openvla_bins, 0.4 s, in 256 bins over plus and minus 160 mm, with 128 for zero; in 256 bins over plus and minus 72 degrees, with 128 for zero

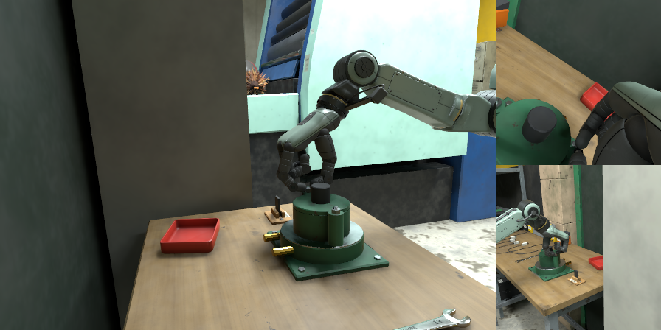R 115 52 658, 7 99 12, -98 10 -19, 1, tips 22 41 128, 25 68 130, 8 53 77, -14 50 69. Camera 1110, -5 -98 -21

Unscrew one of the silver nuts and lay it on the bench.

128 128 127 125 74 116 1 128 128 128 128 128 128 128 128 128 128 129 127
